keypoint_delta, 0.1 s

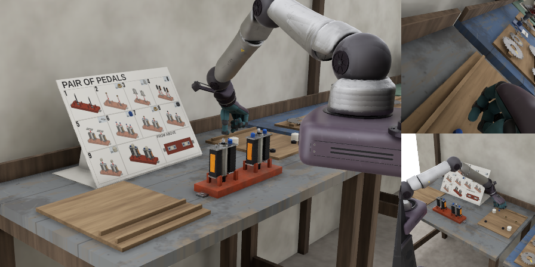R 106 429 1732, 0 100 0, 54 0 84, 11, tips 18 28 106, 17 65 108, 6 44 74, -10 40 66, -21 39 59. Base. Camera 1261, 0 24 97, 100 -1 0

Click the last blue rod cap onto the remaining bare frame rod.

R500502500502500504497500497t500500500i500500500m500500499r500500500l499500500 B500500500
